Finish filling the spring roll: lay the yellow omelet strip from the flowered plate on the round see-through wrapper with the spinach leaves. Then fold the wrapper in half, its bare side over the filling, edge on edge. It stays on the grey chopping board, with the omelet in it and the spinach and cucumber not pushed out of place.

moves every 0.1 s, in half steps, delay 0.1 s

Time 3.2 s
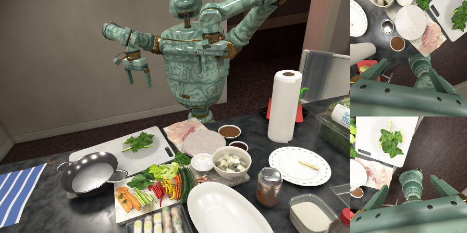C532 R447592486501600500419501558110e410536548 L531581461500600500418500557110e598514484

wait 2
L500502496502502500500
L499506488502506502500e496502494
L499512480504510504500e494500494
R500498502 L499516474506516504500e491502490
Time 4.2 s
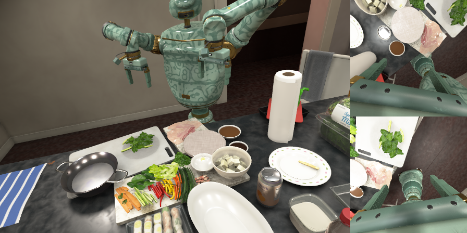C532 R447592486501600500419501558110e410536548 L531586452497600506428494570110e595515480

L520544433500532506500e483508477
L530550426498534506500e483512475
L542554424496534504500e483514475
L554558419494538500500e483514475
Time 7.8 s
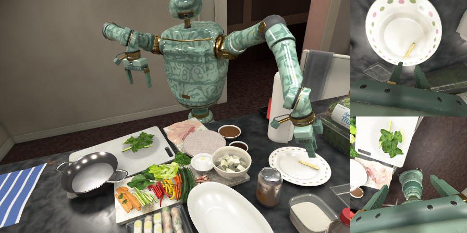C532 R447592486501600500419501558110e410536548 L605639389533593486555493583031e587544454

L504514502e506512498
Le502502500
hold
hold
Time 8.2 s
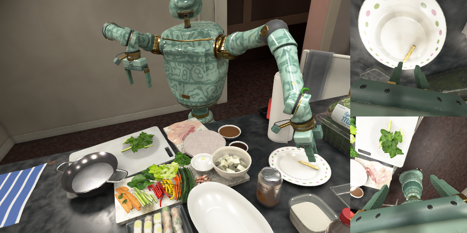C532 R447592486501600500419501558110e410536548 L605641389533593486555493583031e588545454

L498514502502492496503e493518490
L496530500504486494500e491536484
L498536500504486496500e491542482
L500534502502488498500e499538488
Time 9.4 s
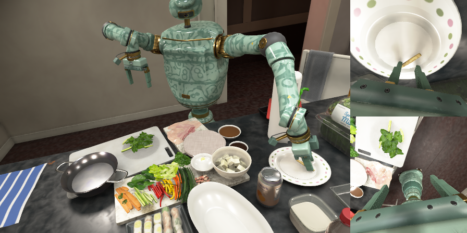C532 R447592486501600500419501558110e410536548 L605651389538592492545489589031e586555451

L500502502502500500497
hold
L502502502500500500497
hold
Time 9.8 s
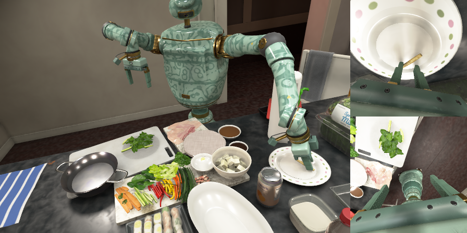C532 R447592486501600500419501558110e410536548 L604651389538592492545489589025e585555450

L502500502500500500497
hold
L502500500502500500497
hold
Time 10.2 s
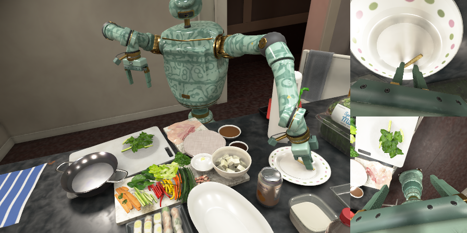C532 R447592486501600500419501558110e410536548 L605651389538592492545489589019e586555451

L500500500500500500497
hold
L502500502500500500497
hold
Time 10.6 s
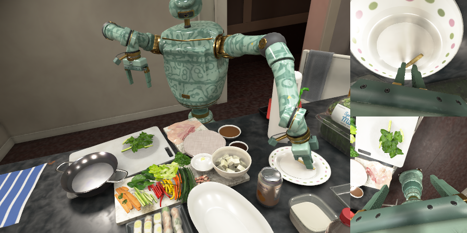C532 R447592486501600500419501558110e410536548 L605651389538592493545489589014e586556450

L500500500500500500497
hold
L500500500498500500497
hold
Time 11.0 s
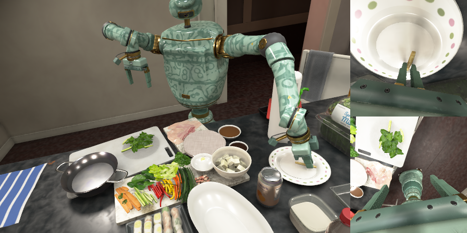C532 R447592486501600500419501558110e410536548 L605651389538592492545489589010e586556451

hold
hold
R487500513500504500500 L498480500
R471500528500508500500 L494458500
R460498538500512500500 L484436501
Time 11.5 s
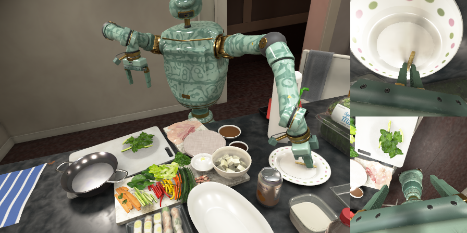C532 R445592487501600500420501560110e408536551 L605648389538592492545489589009e586552451

R454498543500512500500 L472422501500498502500
R454498543500512500500 L456418500500492506500
R454500543500512500500 L440418503501482510500e503464516
R454500541500512500500 L433418512501478512500e509468518
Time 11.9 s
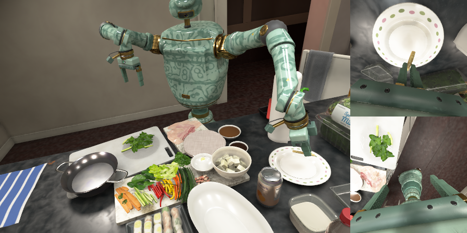C532 R437592495501600499425501566110e402536559 L598634389536593492543491590009e586545454

R454498543500514500500 L431422522499478514500e513466521
R454498543502514500500 L432428540499478514500e521464527
R456498542502512500500 L433434554499478514500e526460533
R456498542500512502500 L435442566499478514500e524456537
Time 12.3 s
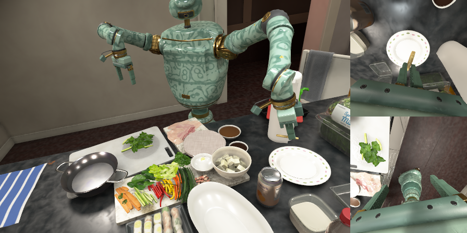C532 R425592505501600499433501574110e396538573 L582615395527596497527496596009e591534461

R454500543500512502500 L440448573501478514500e530464538
R454500541500512500500 L442452579501478514500e530466542
R456498540500512500500 L442454583501478514500e524464545
R454498541502512500500 L445458587501478514500e528472543
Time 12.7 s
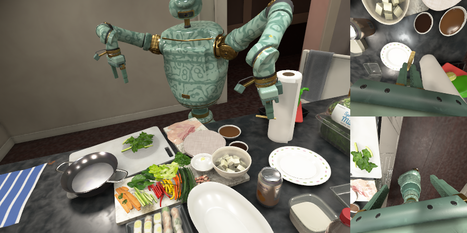C532 R415592514501600499440502580110e392540585 L568603411518598499511499599009e597526470

R454500543502512500500 L447460587501480514500e528476543
R458498538500512502500 L447466589501478514500e528480543
R462500536500512502500 L447470591501478514500e526486539
R469498528500510500500 L451474587501480514500e524486537
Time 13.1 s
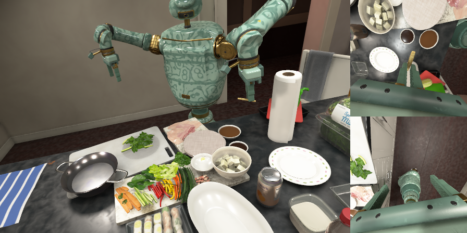C532 R405592523501600499447501585110e391542595 L557595430508600500495501600009e604521480

R479500519 L456478582501482512500e524496529
R491500511 L464484574500488508500e517498523
R498498502500502502500 L469490564502492506500
L475494553
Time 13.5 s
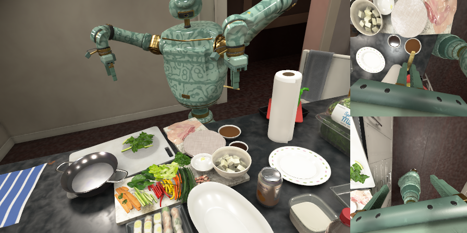C532 R402592527501600499450501587110e391543598 L548591447501600499484501599009e607519486

L480496543e502496506
L489498525e504504498
R502500500
hold
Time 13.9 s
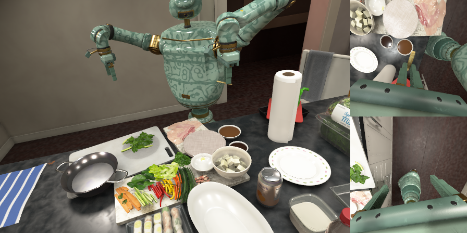C532 R402592527500600499451501587110e391543598 L545590455500600500483500599009e607519487

hold
hold
L502500500
L508498500500496500500
L514496497500492502500
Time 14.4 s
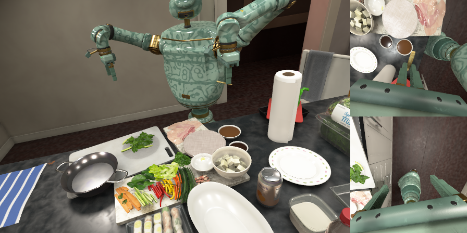C532 R402592527500600499451501587110e391543598 L545590454500600500483500598009e608519487

L520494497498488502500
L526494497498484502500e523514515
L530494496498480504500e531522514
L532496496498476504500e535526516
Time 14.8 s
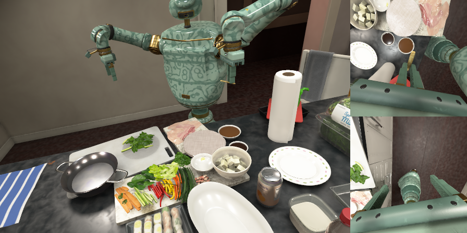C532 R402592527500600499451501587110e391543598 L550589453498600499472500596009e613522490

L534500496498474504500e539536512
L530508500498474506500e546556504
L520512501498478506500e546572490
L506514502498482506500e537584472
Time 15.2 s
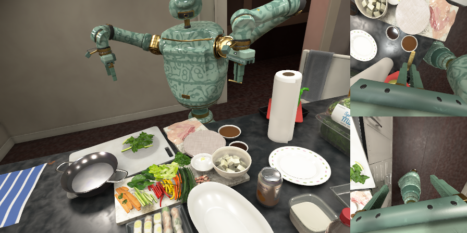C532 R402592527500600499451501587110e391543598 L556590453493600497455500589009e623534491

L496514502498488506500e526592463
L488512503498492504500e514598453
L484510503498494504500e499602446
L484508503498498504500e491596450
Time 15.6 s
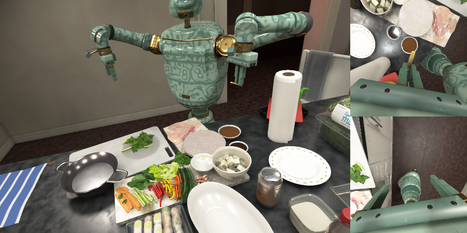C532 R402592527500600499451501587110e391543598 L555592453489599494447499585009e626556481

L486504503498500502500e484570459
R500500502 L484504503498500502500e482544467
L482504503498500502500
L480502505498500502500
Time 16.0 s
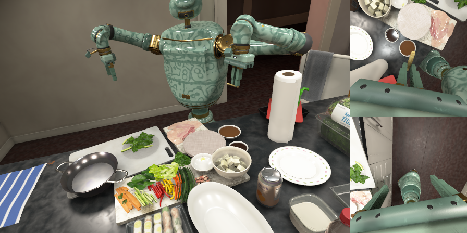C532 R402592527500600499451501587110e391543598 L551593453486599492446499584009e623567474

Re502500500 L478500505498502502500e485510483
L474500503498504504500e487502483
L470496506498504506500e485502481
Re502500500 L466496506498504504500e483496483
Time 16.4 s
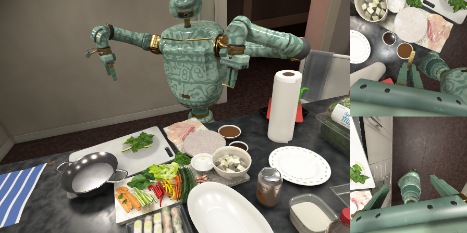C532 R402592527500600499451501587110e391543598 L546593454484598491448499586009e619569470

L464494506496506504500e483490481
Re502498500 L462488508496508506500e481484483
L464486510498506506500e481482483
Re500502498 L466486508498506506500e483480489
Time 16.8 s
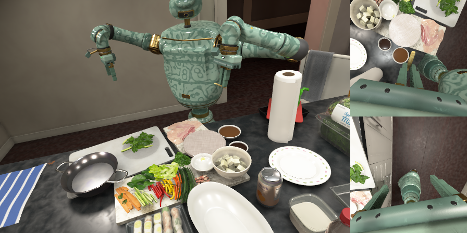C532 R402592526500600499451501587110e391543598 L539592456480598490452499588009e616567467

L466486508498506506500e483476491
L470482508496504506500e486476493
L474482505e490474495
L478482505498502504500e490478495
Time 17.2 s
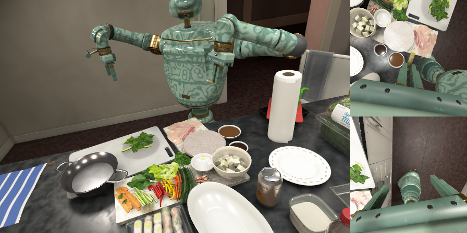C532 R402592526500600499451501587110e391543598 L531588457476596489455499589009e612561464

L482482505498502506500e494480500
L484484503498500506500e496480502
L488484503e498480502
L492486502500498504500e498482504
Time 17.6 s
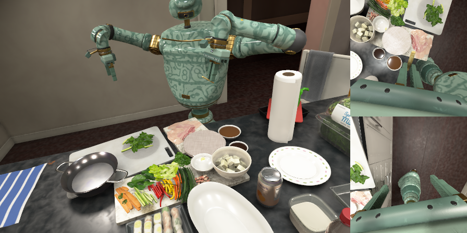C532 R402592527500600499451501587110e391543598 L527585458473595488456499590009e610556464

L496488500
L498492500498498502500
L498494500
hold
